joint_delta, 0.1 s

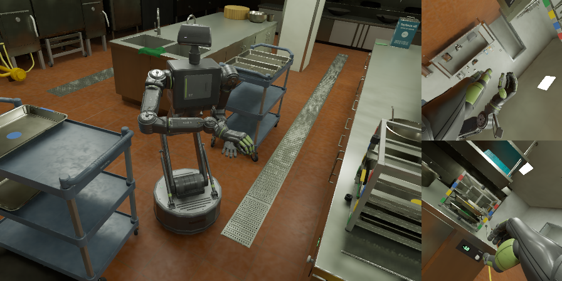R joints 72 23 -83 98 9 -36 67, 578 91 980, 49 41 -77, 58 50 64, 27, tips 15 26 124, 21 68 125, 4 67 125, -12 67 122, -28 70 109. L joints -21 -2 -6 107 144 -39 37, 400 112 938, 37 -19 91, -81 41 41, 29, tips 55 -104 74, 27 -143 97, 4 -153 102, -17 -145 97, -40 -124 84. Torso joints 391. Base. Camera 1532 -531 1762, -76 34 -55, 36 93 7

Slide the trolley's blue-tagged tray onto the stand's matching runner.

R500499500499500500500499t500500500m500500500r499499500l500500500 L500500500500500500500499t499500501i500500500m500500500r500500499 B442473470
